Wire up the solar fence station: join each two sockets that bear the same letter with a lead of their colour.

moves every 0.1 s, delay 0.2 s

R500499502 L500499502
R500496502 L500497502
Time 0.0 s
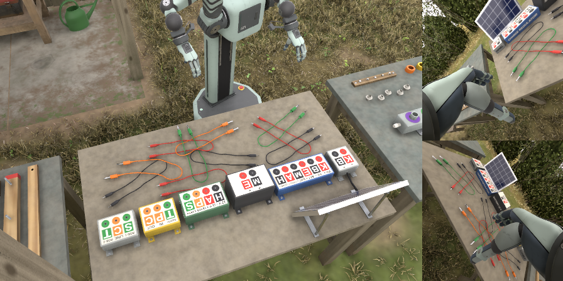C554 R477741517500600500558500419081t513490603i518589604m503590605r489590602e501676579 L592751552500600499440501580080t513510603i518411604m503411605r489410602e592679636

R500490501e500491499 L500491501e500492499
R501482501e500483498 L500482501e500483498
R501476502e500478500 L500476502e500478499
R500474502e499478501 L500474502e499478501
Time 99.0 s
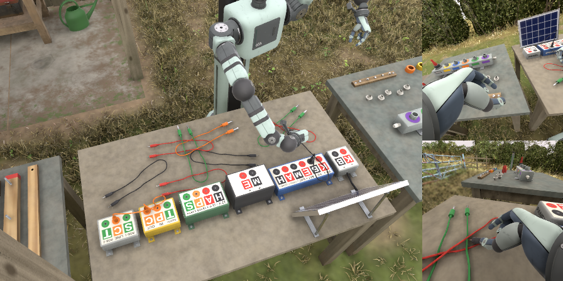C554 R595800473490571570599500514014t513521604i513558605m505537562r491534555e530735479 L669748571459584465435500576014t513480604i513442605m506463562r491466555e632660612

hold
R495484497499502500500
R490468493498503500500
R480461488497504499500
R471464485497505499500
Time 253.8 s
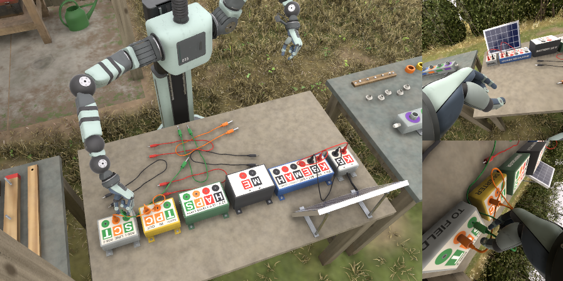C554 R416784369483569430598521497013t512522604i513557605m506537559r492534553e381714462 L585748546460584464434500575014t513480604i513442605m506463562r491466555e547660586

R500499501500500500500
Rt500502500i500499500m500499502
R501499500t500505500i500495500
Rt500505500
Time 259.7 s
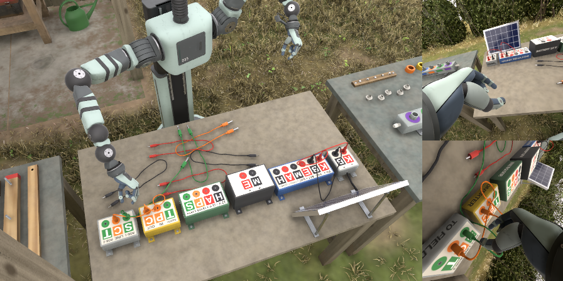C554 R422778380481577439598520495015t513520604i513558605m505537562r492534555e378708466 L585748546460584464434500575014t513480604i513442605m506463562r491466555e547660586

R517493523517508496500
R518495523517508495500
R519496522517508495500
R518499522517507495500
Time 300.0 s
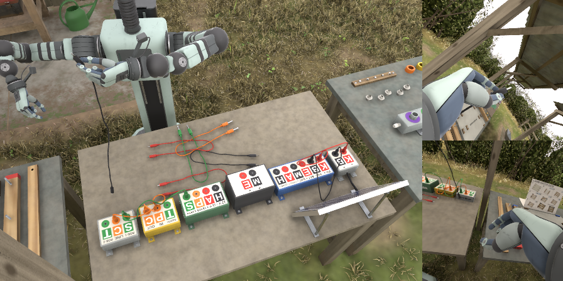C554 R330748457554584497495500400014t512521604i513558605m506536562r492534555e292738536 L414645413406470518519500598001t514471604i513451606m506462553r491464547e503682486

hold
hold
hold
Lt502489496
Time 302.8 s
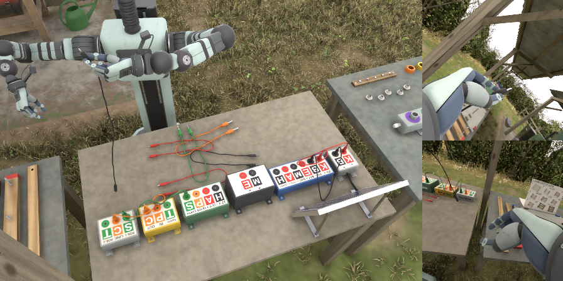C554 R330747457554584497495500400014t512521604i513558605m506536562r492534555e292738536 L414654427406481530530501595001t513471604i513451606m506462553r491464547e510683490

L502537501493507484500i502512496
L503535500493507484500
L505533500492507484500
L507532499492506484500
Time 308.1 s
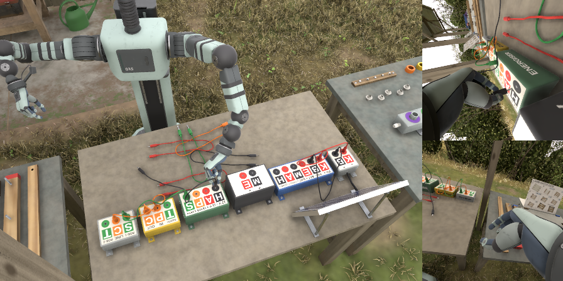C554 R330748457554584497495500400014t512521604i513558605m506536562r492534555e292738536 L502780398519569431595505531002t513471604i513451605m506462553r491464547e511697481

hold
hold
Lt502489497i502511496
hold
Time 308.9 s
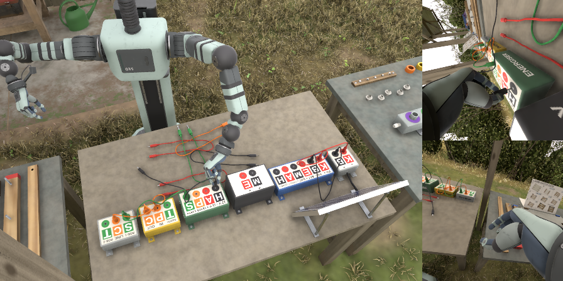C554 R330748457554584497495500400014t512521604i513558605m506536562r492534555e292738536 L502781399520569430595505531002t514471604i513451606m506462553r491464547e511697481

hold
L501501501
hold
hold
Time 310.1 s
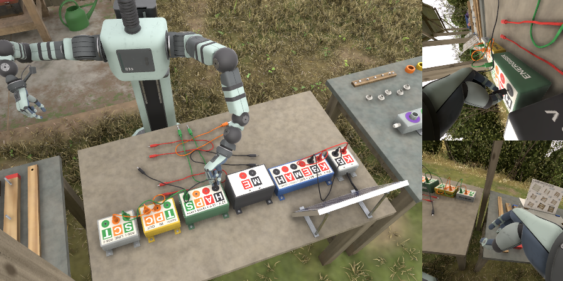C554 R330748457554584497495500400014t512521604i513558605m506536562r492534555e292738536 L502783399516572433595508531001t513470604i515451606m506462553r491464547e512700480

L503503501500500501500i498521490
L502500501
hold
hold
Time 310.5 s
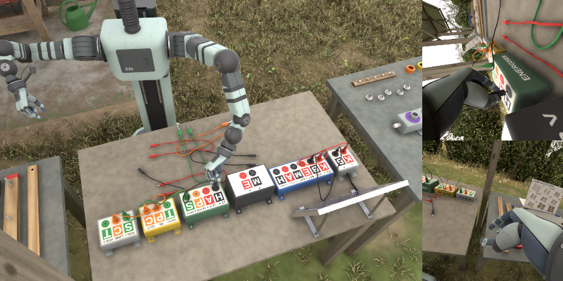C554 R330748457554584497495500400014t512521604i513558605m506536562r492534555e292738536 L502784399514572432594511531000t509469603i515453605m506462553r491464547e513701481

L502500501
hold
hold
L501501501497500502500
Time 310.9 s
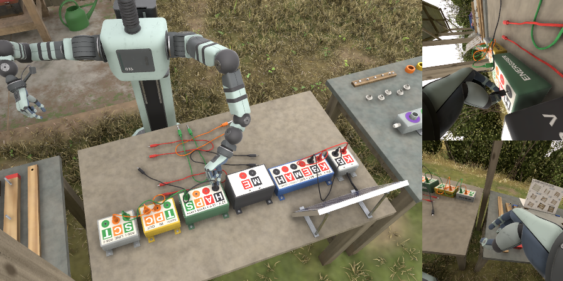C554 R330748457554584497495500400014t512521604i513558605m506536562r492534555e292738536 L502784399514572432594511531000t509469604i515453605m506462553r491464547e513701481

L501502502496499505500
L503502503497499504500
L503503502498500503500
L502503501499500503500
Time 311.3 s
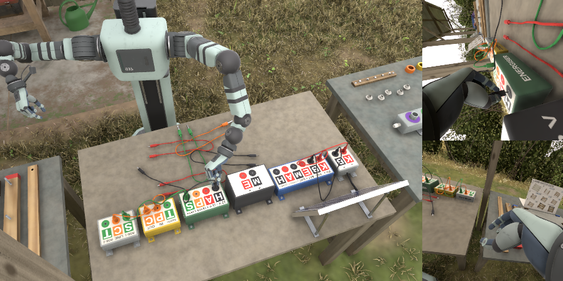C554 R330748457554584497495500400014t512521604i513558605m506536562r492534555e292738536 L502784400511570430594516531000t508469603i515453605m506462553r491464547e515703481

L502504501499500502500
L502505501499500502500
L502506501500500502500
L502504500500500502500
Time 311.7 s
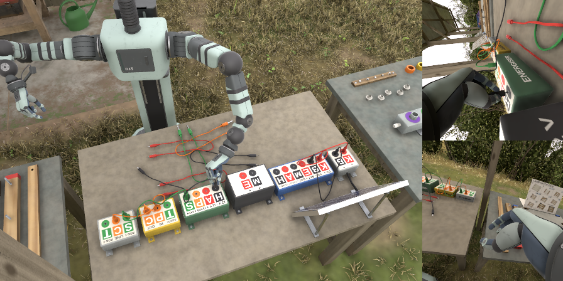C554 R330748457554584497495500400014t512521604i513558605m506536562r492534555e292738536 L502785400509569428593520530000t508469603i515453605m506462553r491464547e517706482

L502500500
hold
hold
L501499501t506485495i502516493
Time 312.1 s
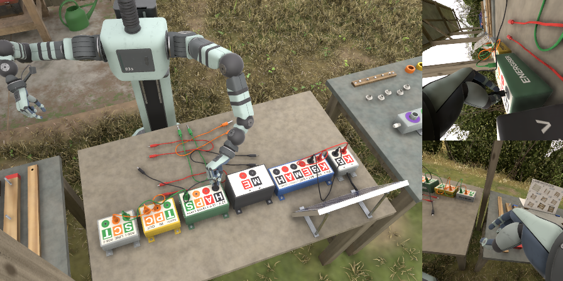C554 R330748457554584497495500400014t512521604i513558605m506536562r492534555e292738536 L502785400507569428593522530000t508469603i515453605m506462553r491464547e518707482

L501499502t502495499i500506498
Lt500500499i501500500
L500498501500500499500t500500499i501499500
L499496500502500494500
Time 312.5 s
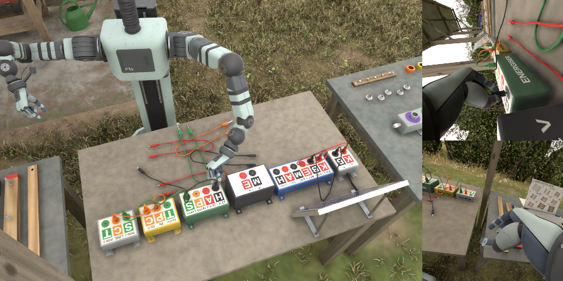C554 R330748457554584498495500400014t512521604i513558605m506536562r492534555e292738536 L502785400507569428593522530000t507471604i514453605m506462553r491464547e518706482

L499494499503500489500t500501500i500499500
L498492499504500487500t500503500i500498499
L498492499505500486500t501506501i499494500m500501503r500501502
L499493500505500486500t503505501i498494500m500500505r500501504
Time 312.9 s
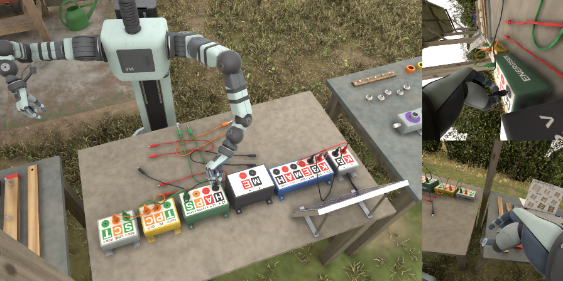C554 R330747457554584497495500400014t512521604i513558605m506536562r492534555e292738536 L502784400515570430594511531002t508471603i515450606m506462553r491464547e512699481

L499494500505500486500t504502501i499496500m500500505r500501504
L500494499505500486500i499499500m500500503r500501505
L499494499504500487500t502500500m500500502r500501504
L500496500502500492500m500500502r500501504
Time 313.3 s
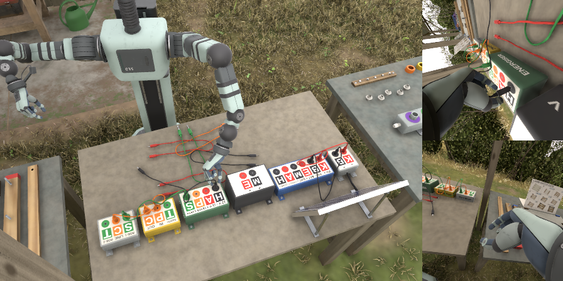C554 R330748457554584497495500400014t512521604i513558605m506536562r492534555e292738536 L502781399530571436594489531010t511476604i513445605m506462558r491465551e502691479

Lt501500500
Lm499500502
L501499501500500500500
hold
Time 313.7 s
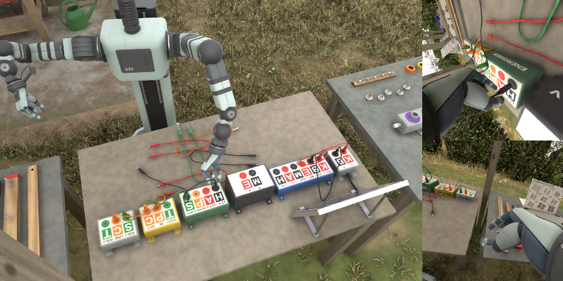C554 R329748457554584497495500400014t512521604i513558605m506536562r492534555e292738536 L502780399537569438593478531009t512476604i513445605m506463560r491466555e498689478

Lt500499500i500502500m500501502
L500500501t500496500i500505500
L501501500i500505500
Lt500496500i500506500
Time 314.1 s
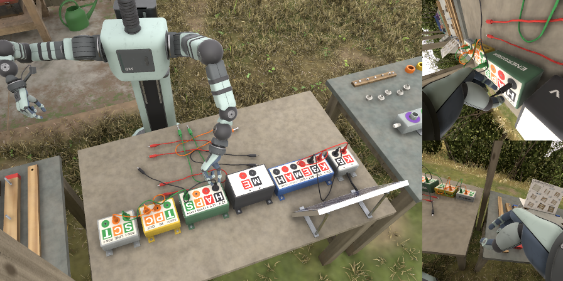C554 R330748457554584497495500400014t512521604i513558605m506536562r492534555e292738536 L502780399537569438593478531008t512476604i513446606m505463562r491466556e498689478

Lt500496500i501506500
Lt500496500i501506500
Lt500496500i501507499
Lt501497499i501506498
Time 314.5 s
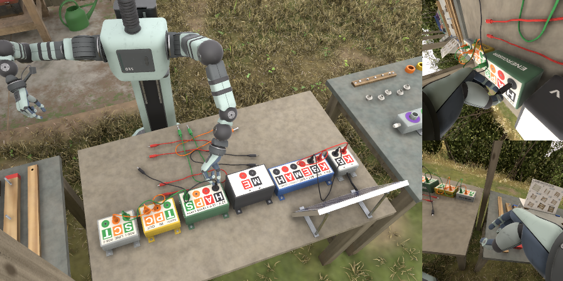C554 R330748457554584497495500400014t512521604i513558605m506536562r492534555e292738536 L502780399537569438593478531001t512471604i513452606m505464562r491466556e498689478

Lt501489496i502514495m500500498r500500498
Lt501486495i502515494m500500497
Lt501491498i502510497r500500497
L502504502m500500497
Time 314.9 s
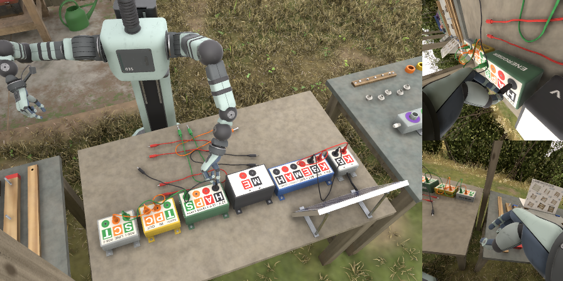C554 R330748457554584497495500400014t512521604i513558605m506536562r492534555e292738536 L502780399537569438593478531000t513470604i514455606m505464561r491466554e498689478

L502508502m500500497r500500498
L503511503t501489497i502512496r500500498
L505515503t501486496i502513495m500500497r500500498
L506518503t502484495i502515494r500500498
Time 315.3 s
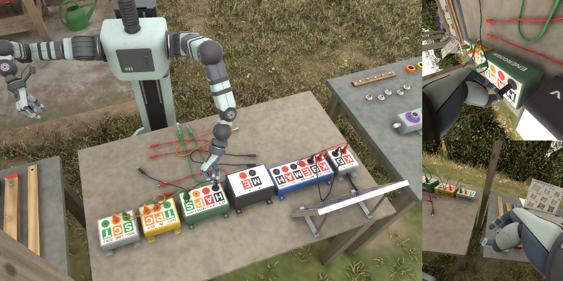C554 R329748458554584497495500400014t512521604i513558605m506536562r492534555e292738536 L502780399537568437593479531000t512471605i514456606m505464557r491466552e498690477

L507521503t503481493i503516493m500500498r500499498
L509523503t503479492i502516492m500500498r500499498
L511524503t503478492i501516492r500499498e507514496
L512523502m500499498r500499498
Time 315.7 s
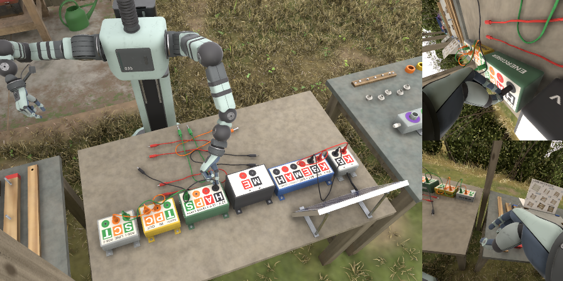C554 R329748458554584497495500400014t512521604i513558605m506536562r492534555e292737536 L501782399536568435593480530000t510472605i515459605m505464555r491465549e499692477

L513521501
L510509496t508485495i502513494r500499499
L507502495t508492498i501508497m500500501r500500501
L505496494m500500503r500501502
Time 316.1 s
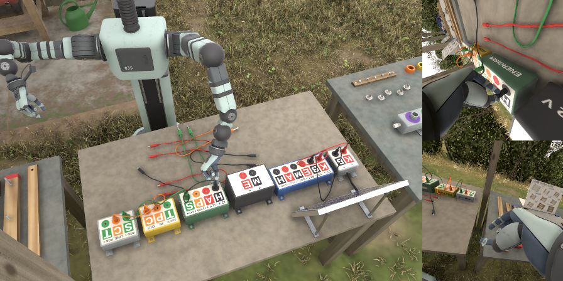C554 R329747458554584497495500400014t512521604i513558605m506536562r492534555e292737536 L502784401536568436593480530000t506467603i515457606m505463553r491464547e500693477

L503492494
L502492494m500500503r500501502
L503493495r500500502
Lr500500502
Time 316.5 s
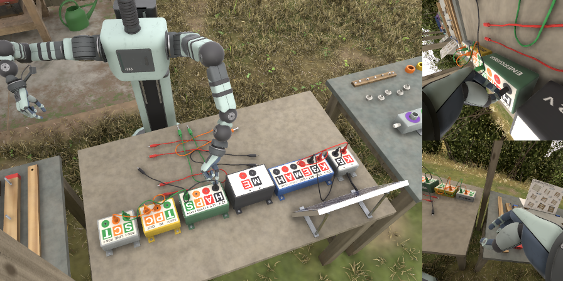C554 R330748457554584498495500400014t512521604i513558605m506536562r492534555e292737536 L502783400536570439593479530000t511466604i514456606m505463556r491465549e499691477

hold
L501500501500500500500t501494498i502510496
Lt501492498i502511496r500500499
Lt501491497i502512495m500500499
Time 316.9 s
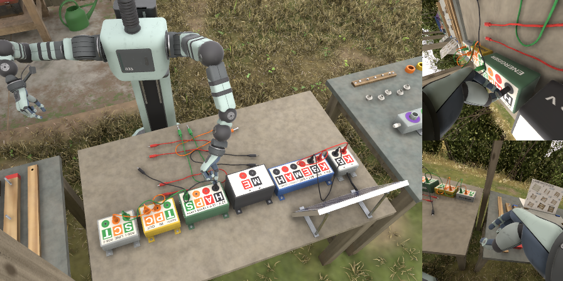C554 R330747457554584497495500400014t512521604i513558605m506536562r492534555e292737536 L501783400536570439593479530000t512465603i514457605m505463557r491465551e499690478

Lt502490497i502513495
Lt502489496i503514494m500500498r500500499
L501500501500500500500t502488495i503515493r500499498
Lt502486495i503515493m500500498
Lt502486494i503515493
Lt502492496i502509496
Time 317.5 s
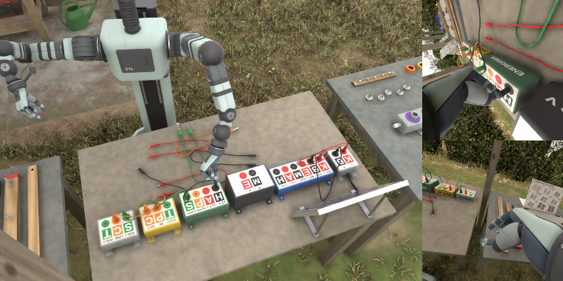C554 R330748457554584497495500400014t512521604i513558605m506536562r492534555e292738536 L501783400536571439593479530000t512465604i514459605m505463554r491464548e499690478

L501500501t501496498i501505498m500500501r500500501
Lt501497498i501505498m500500502r500501502
Li501505498m500500503
hold
Lr500500501
Lt501500499i500501499m500501501r500500502
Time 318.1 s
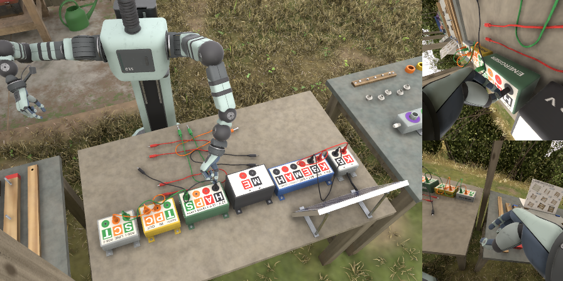C554 R330748457554584497495500400014t512521604i513558605m506536562r492534555e292738536 L501783400536570439593478530000t512466603i516458605m505463557r491465550e499690478

Lt501508500i499492501m500501503r500501503
Lt500514501i498483501m500500505r500501504
Lt500513501i498483501r500501504
Li498489500
Li499496500m500500501
